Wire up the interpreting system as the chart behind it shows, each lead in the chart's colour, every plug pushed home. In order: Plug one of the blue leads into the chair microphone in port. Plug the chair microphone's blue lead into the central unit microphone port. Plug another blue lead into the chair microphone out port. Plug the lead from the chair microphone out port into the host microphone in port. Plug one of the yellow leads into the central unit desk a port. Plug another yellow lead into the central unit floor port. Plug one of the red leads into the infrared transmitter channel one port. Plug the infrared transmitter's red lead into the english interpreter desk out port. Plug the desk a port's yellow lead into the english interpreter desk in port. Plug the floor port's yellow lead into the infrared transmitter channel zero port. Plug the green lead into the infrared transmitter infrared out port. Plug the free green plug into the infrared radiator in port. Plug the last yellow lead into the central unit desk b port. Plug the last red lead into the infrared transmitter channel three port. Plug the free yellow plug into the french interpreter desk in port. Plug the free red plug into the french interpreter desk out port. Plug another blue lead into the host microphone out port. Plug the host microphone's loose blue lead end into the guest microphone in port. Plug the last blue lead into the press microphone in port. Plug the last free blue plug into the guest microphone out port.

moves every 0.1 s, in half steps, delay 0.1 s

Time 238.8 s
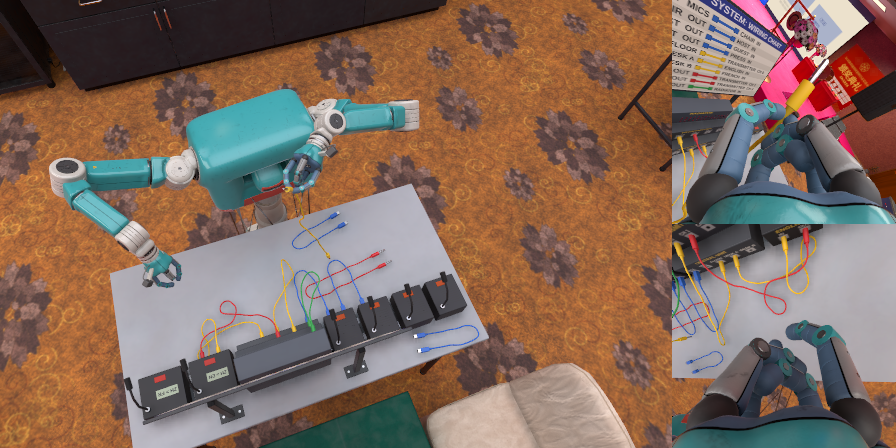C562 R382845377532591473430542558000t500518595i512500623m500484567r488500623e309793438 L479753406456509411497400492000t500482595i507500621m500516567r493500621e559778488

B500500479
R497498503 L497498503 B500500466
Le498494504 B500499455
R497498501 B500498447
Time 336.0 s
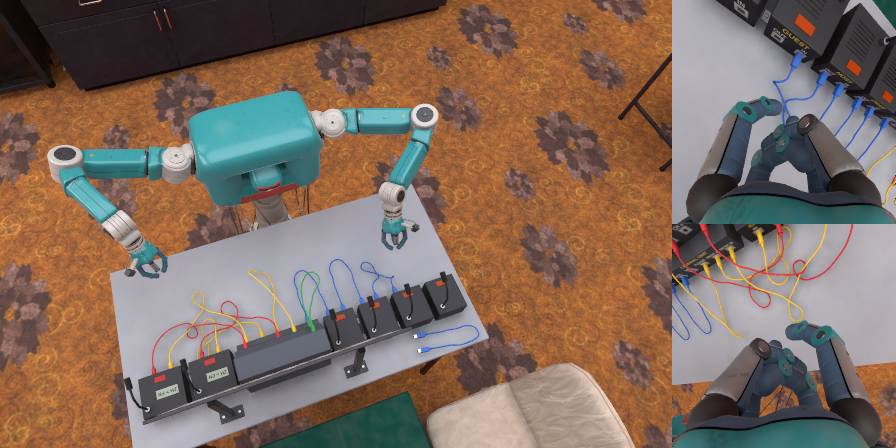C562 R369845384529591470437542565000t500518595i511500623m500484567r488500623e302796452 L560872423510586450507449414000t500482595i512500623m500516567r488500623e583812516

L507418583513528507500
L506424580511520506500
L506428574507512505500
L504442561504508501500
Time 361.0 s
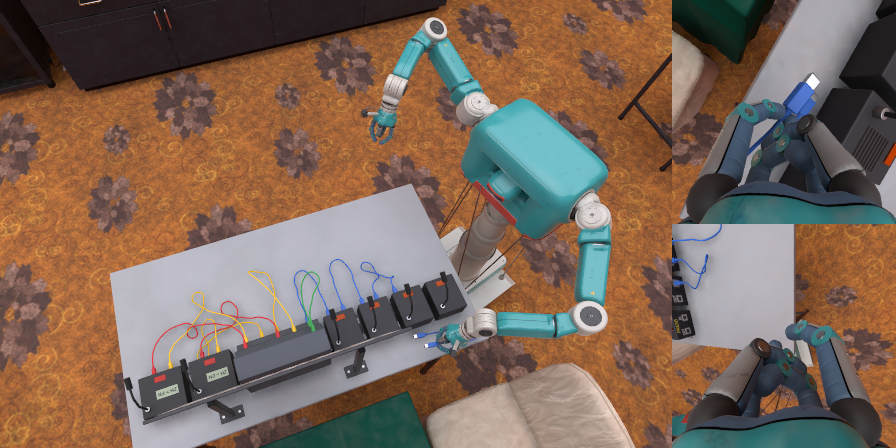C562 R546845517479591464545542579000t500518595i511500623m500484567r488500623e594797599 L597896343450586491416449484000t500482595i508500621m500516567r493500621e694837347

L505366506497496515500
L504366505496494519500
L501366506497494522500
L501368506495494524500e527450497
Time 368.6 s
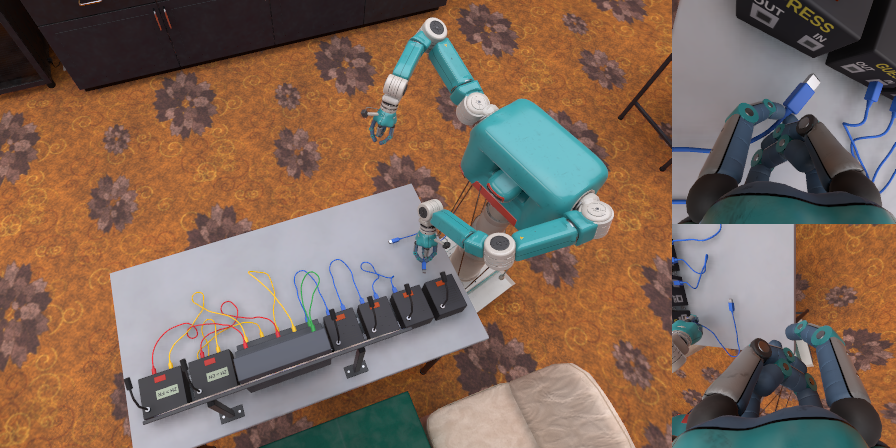C562 R546845517479591464545542579000t500518595i511500623m500484567r488500623e594797599 L592906422501585448498448415000t500482595i508500621m500516567r493500621e637835400

L504510491500500500500
L501500498
hold
hold
hold
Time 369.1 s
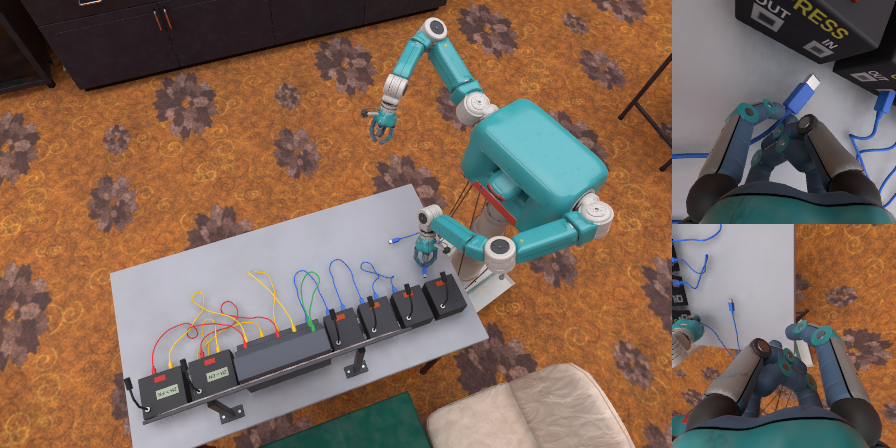C562 R546845517479591464545542579000t500518595i511500623m500484567r488500623e594797599 L592909420501585448498448415000t500482595i508500621m500516567r493500621e638838398

L495498497503480500500
L490500490503462500500
L488502486502452497500
L492502484502452497500
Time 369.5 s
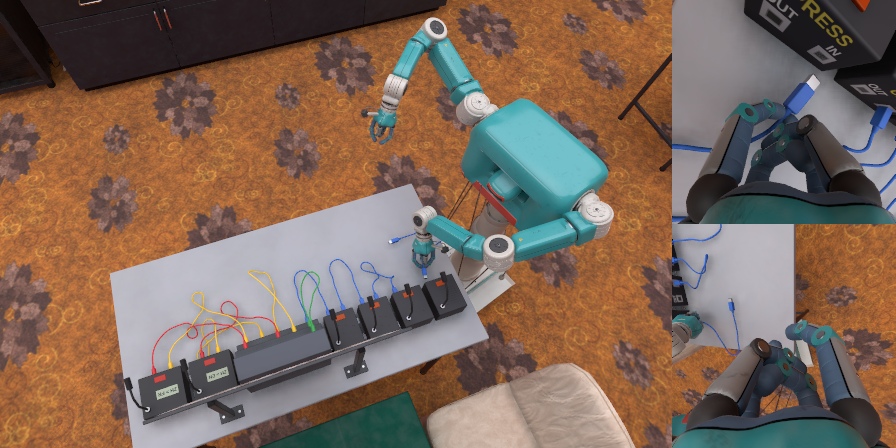C562 R546845517479591464545542579000t500518595i511500623m500484567r488500623e594797599 L591909419511586450513449415000t500482595i508500621m500516567r493500621e638839400

L498500482503468500500
L502500480502488501500
L503498485
hold
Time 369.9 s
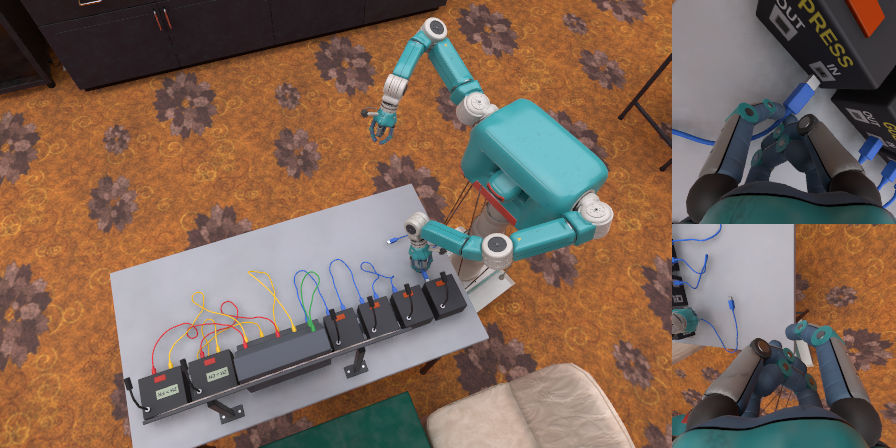C562 R546845517479591464545542579000t500518595i511500623m500484567r488500623e594797599 L591910415521587455529451418000t500482596i508500621m500516567r493500621e638841403

hold
hold
L501496498500498500500
L501496496503498500500
L502496494
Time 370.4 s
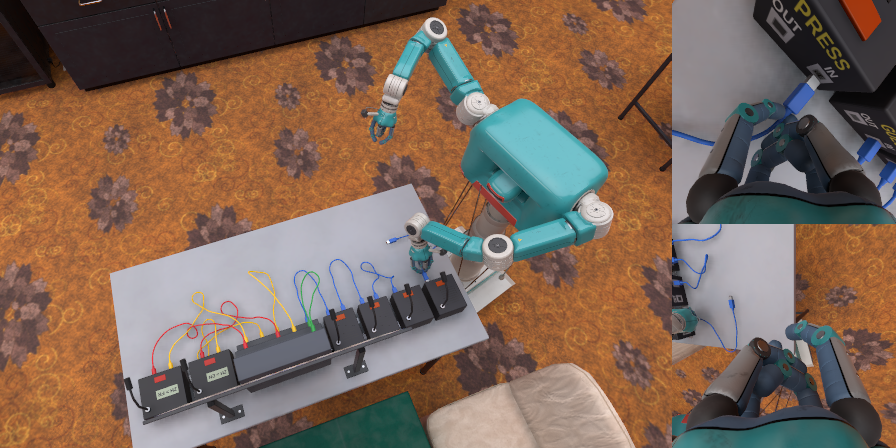C562 R546845517479591464545542579000t500518595i511500623m500484566r488500623e594797599 L591910415521587455530451418000t500482595i508500621m500516567r493500621e638841402

L505498493
L505498493
L503498492
L503498492
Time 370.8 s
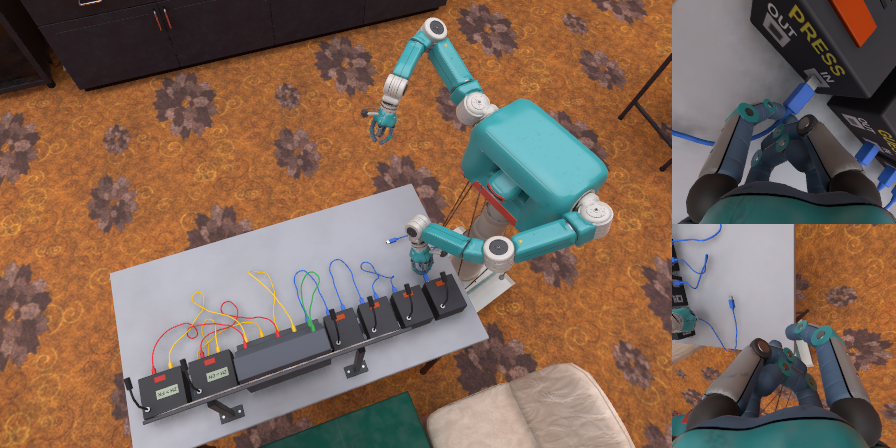C562 R546845517479591464545542579000t500518595i511500623m500484567r488500623e594797599 L591910413522587456530452418000t500482595i508500621m500516567r493500621e638841400

L504498491
hold
hold
hold
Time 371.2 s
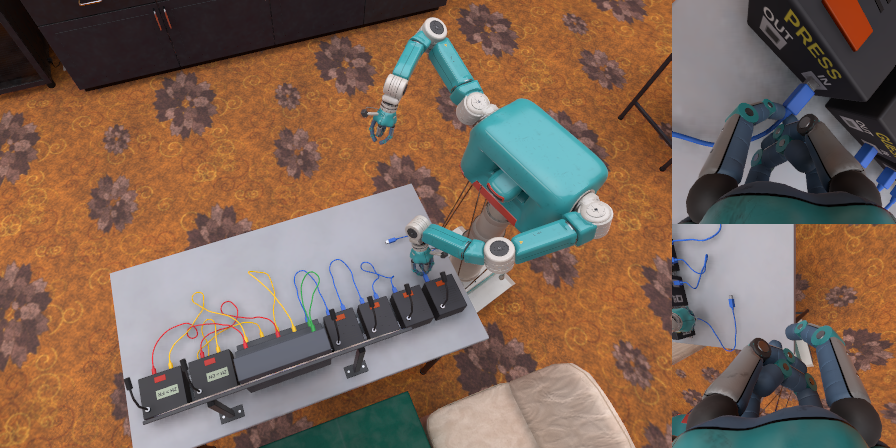C562 R546845517479591463545542579000t500518596i511500623m500484567r488500623e594797599 L591910412521588457530452417000t500482595i508500621m500516567r493500621e639841399

hold
L505498489
L508498481
L509498477
L509498477498498499500
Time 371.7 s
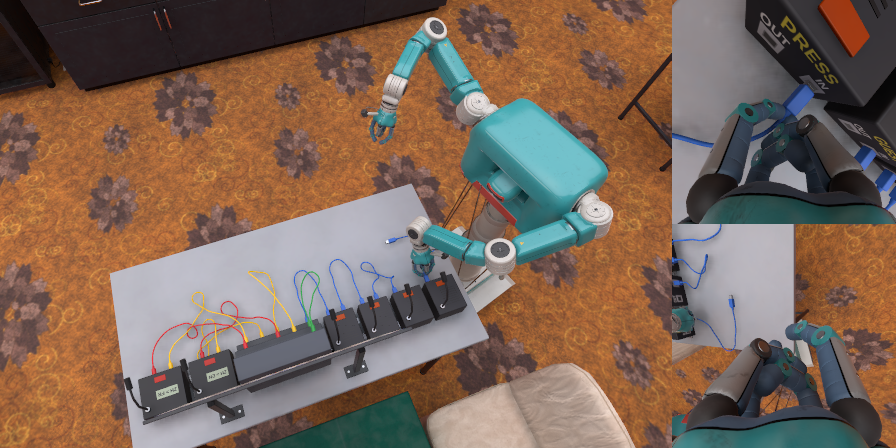C562 R546845517479591463545542579000t500518595i511500623m500484567r488500623e594797599 L592910411521588457530452417000t500482595i508500621m500516567r493500621e639840398

L511498471
L512498467
hold
L509500474
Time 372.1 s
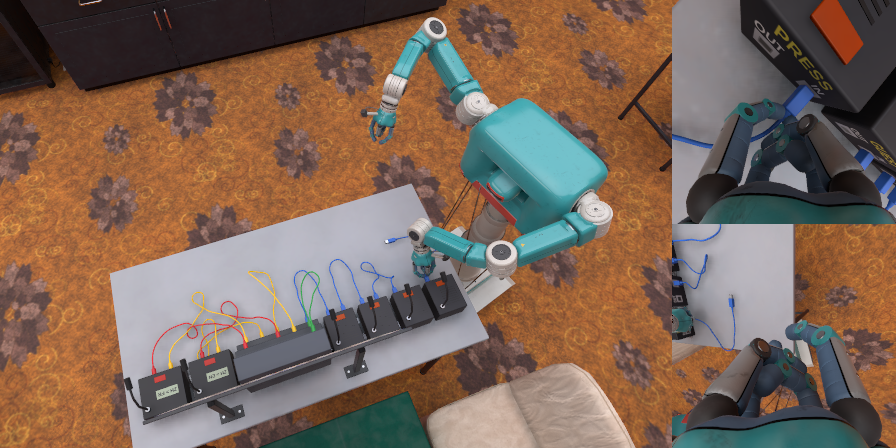C562 R546846517479591463545542579000t500518595i511500623m500484567r488500623e594797599 L592909410521588458529453417000t500482596i508500621m500516567r493500620e640840395

L507500480
L505500486
L503498492
L501498498
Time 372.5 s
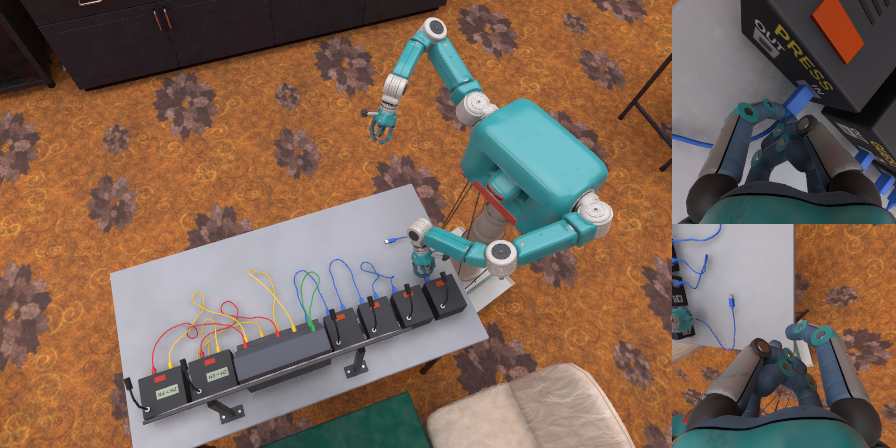C562 R546845517479591463545542579000t500518595i511500623m500484567r488500623e594797599 L592910410522588457530452417000t500482595i508500621m500516567r493500620e640840396

hold
hold
Li505500500r494500501
Li507500500r493500500
hold
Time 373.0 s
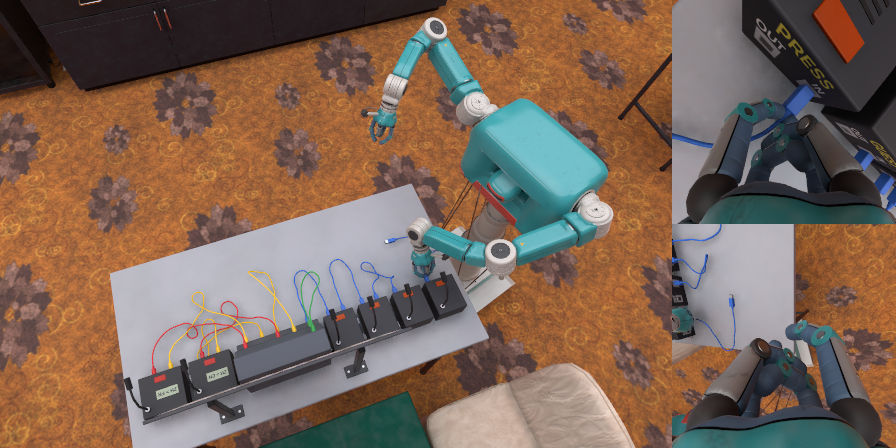C562 R546845517479591463545542579000t500518595i511500623m500484567r488500623e594797599 L592910410522587457530452418000t500482595i509500621m500516567r493500620e639840397

L501498498i506500500r493500500
Li501500500r491500502
Li499500500r492500503
Li497500501r500500502
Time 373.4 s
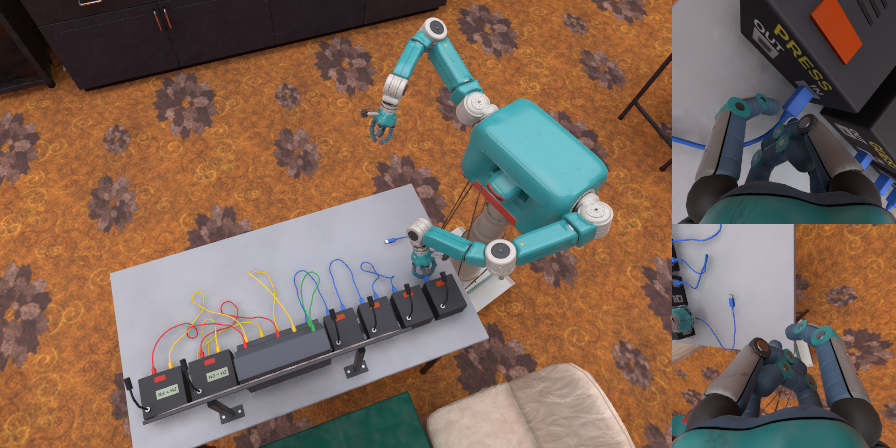C562 R546845517479591464545542579000t500518595i511500623m500484566r488500623e594797599 L592910410522587456530451418000t500482596i515500621m500516567r485500620e639840397

Lr506500501
Li498500502
Lr505500501
Lr502500501
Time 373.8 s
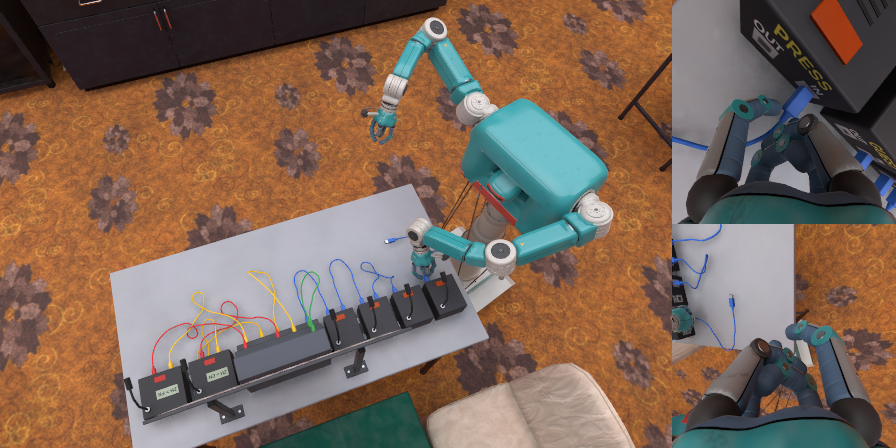C562 R546845517479591464545542579000t500518595i511500623m500484567r488500623e594797599 L592910410522587456530451418000t500482595i513500622m500516567r486500622e639840397

hold
Lr502500501
R506500492 L499488504r502500500
R513508472 L496466512
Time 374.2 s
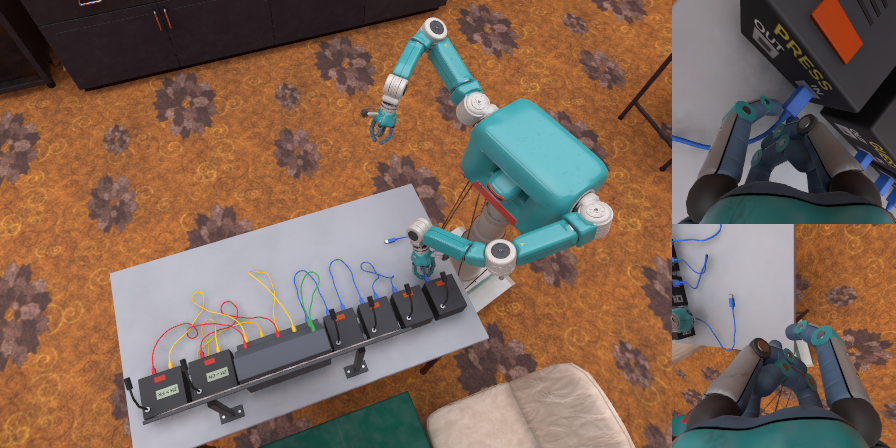C562 R546845517479591464545542579000t500518595i511500623m500484567r488500623e594797599 L592910410522587456530451418000t500482595i512500623m500516567r488500623e639840397

R522518449500502500500 L497440518500504500500r501500499
R531526429500506500500 L504414515500510500500
R536530415499514502500 L518406503502520501500r499500500e502424462
R538532412498524503500 L539414479502534501500e519402435
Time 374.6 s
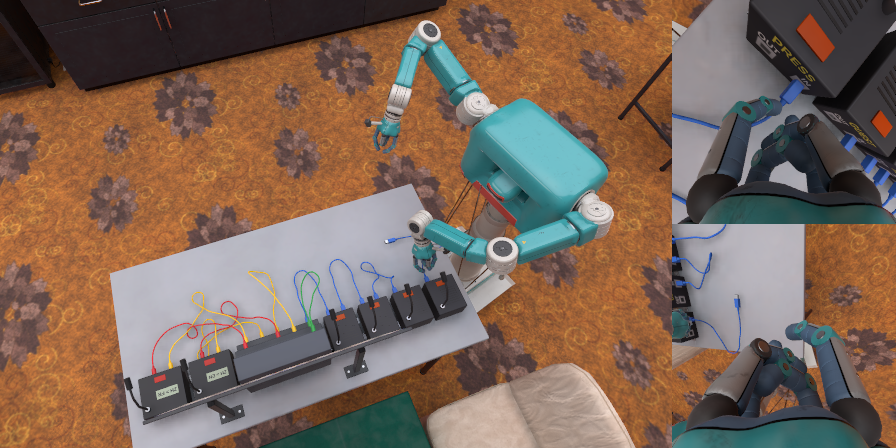C562 R550849507478591464547542578000t500518595i511500623m500484567r488500623e586797594 L592898413520587456527451417000t500482596i512500623m500516567r490500623e638834395

R539534410496530502500e415514415 L560426457502546501500e543406413
R542540407496534502500e410514392 L576438441503556500500
R543546405497536505500e410526367 L583446432503562500500
R543556408497538505500e420542354 L588452428503564500500
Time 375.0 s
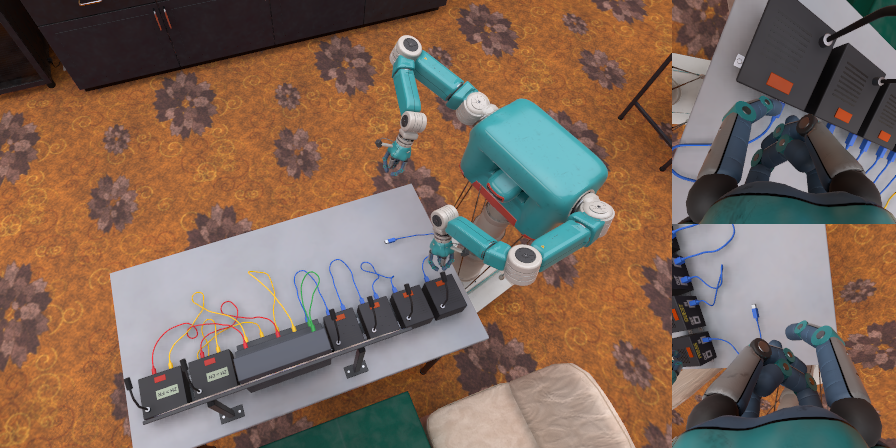C562 R558858487470590467560544566000t500518595i511500623m500484567r488500623e567800576 L603882405504588453499453412000t500482595i512500623m500516567r489500623e647814377

R543562413496538502500e438550345 L588450428503564500500
R540572420496538502500e460560346 L587448429504564498500e642466407
R538582433497536505500e478570359 L587450429504564498500
R531596453497536505500e492582387 L587450427504564498500
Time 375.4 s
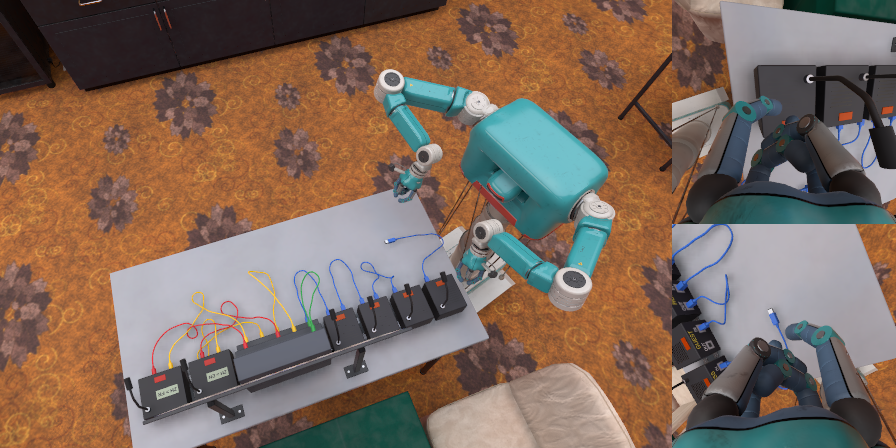C562 R567872468460588475575547546000t500518595i511500623m500484566r488500623e553810543 L620871389481589458458454421000t500482595i512500623m500516567r489500623e674804356

R525602469498532503500e504586412 L587448427504562498500
R523590472499520502500e510574431 L584452430504560498500
R520570468499510502500 L579452431503560500500
R515554472 L575454433503556500500
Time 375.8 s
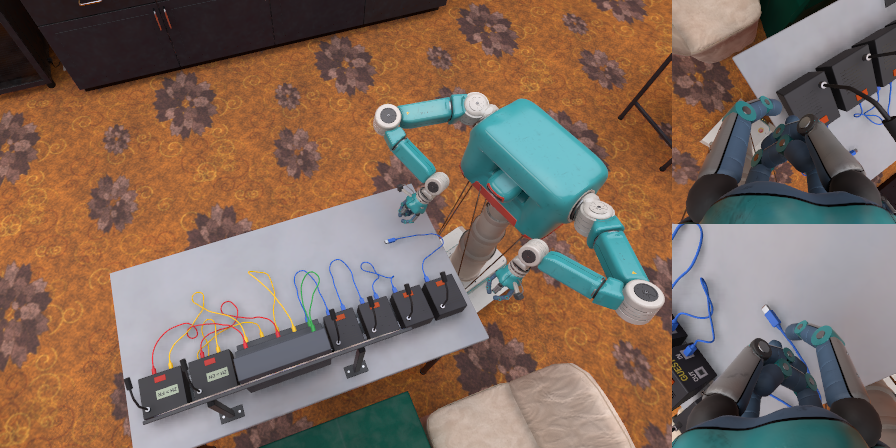C562 R572893459453587484582550529000t500518595i511500623m500484567r488500623e553827522 L638861373465590474427456448000t500482595i512500623m500516567r489500623e716798348

R512538479 L574454435502552497500
R506522487 L574454435501542498500
L574456435501528498500
L565462443501516498500
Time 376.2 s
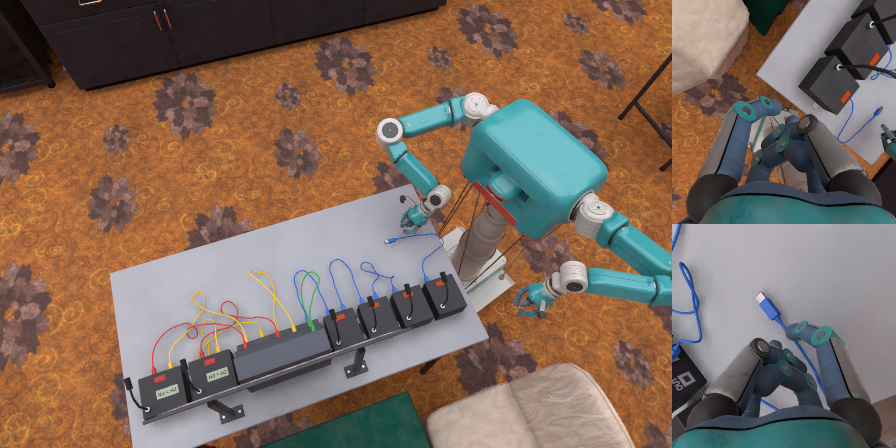C562 R574902454453587485582550527000t500518595i511500623m500484567r488500623e556835516 L654852359459590489413457477000t500482595i512500623m500516567r489500623e748797358

L551470456
L531480473
L513490489
R502498501
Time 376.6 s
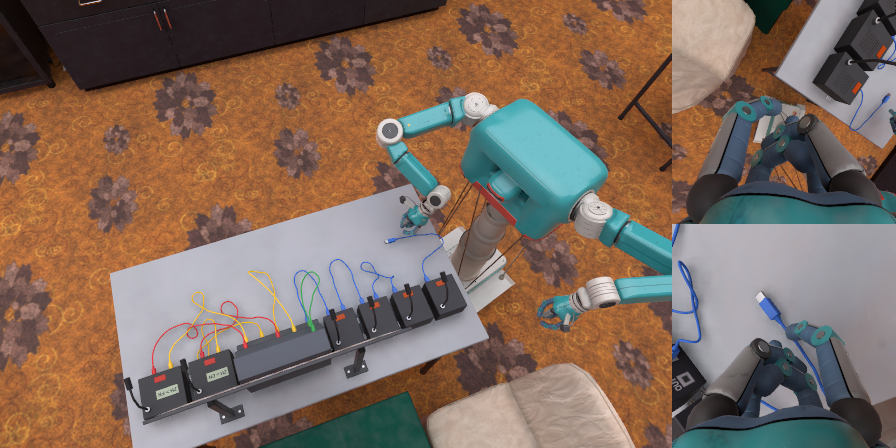C562 R574903454453587484582550527000t500518595i511500623m500484567r488500623e556835516 L665845349458591493411458483000t500482596i512500623m500516567r489500623e759798365

hold
hold
hold
R490512493
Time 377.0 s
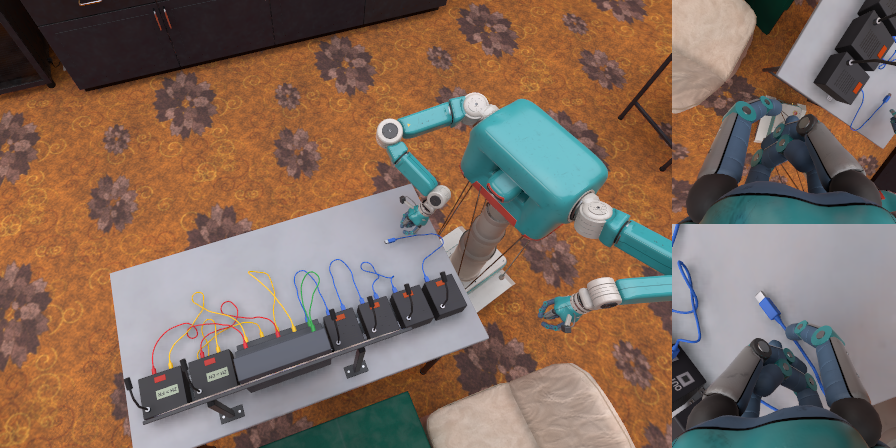C562 R575903454453587484582550527000t500518595i511500623m500484567r488500623e556835516 L665845349459591493411458483000t500482595i512500623m500516567r489500623e759798365

R482530484
R480542481497502500500
R481544482
R488540489
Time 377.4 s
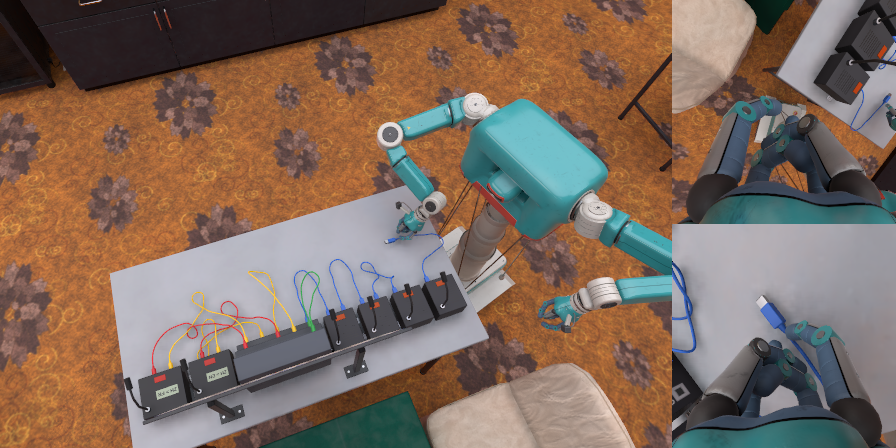C562 R571910451452586484583550526000t500518595i511500623m500484567r488500623e557839515 L665845349459591493411458483000t500482595i512500623m500516567r489500623e759798365

R495530497
R499516502
hold
Ri502500501r500500501
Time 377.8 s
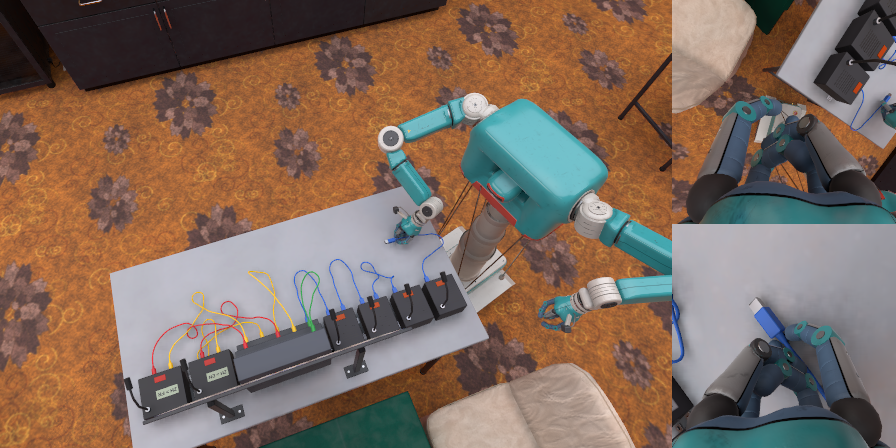C562 R569915450452586484582551526000t500518595i511500623m500484567r488500623e558843515 L665845349459591493411458483000t500482595i512500623m500516567r489500623e759798365

hold
Ri492500498r508500499
Ri486500492r514500492
Ri487500492r512500492
Rr510500493
Ri491500494r509500494
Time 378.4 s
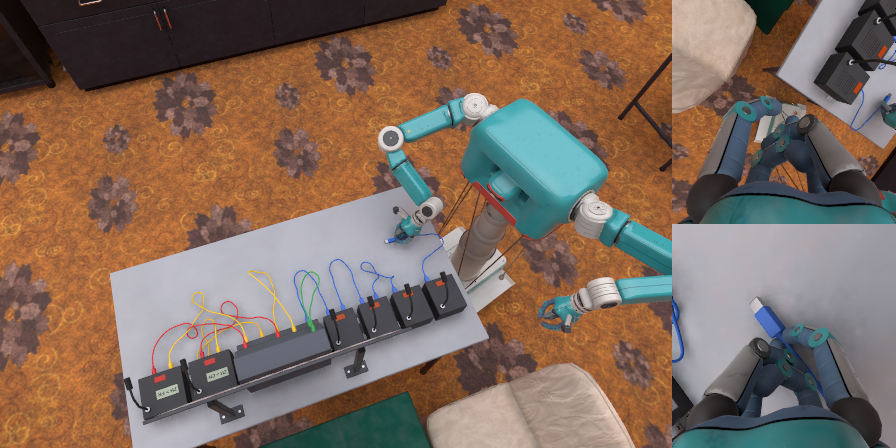C562 R569915450452586484582551526000t500518595i507500621m500484566r492500622e558843515 L665845349459591493411458483000t500482595i512500623m500516567r489500623e759798365

Rr509500495
hold
R502498501
Rr508500496
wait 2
R514476498e500484490
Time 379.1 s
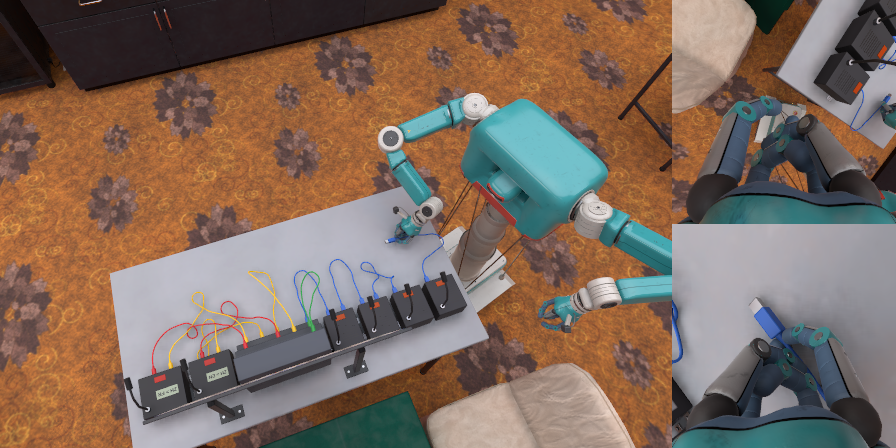C562 R569915450452586484582550526000t500518595i507500621m500484567r492500621e558843515 L665845349459591493411458483000t500482595i512500623m500516567r489500623e759798365

R527450493500496500500
R530434482500474500500
R526432477500450500500
R508440469500434500500
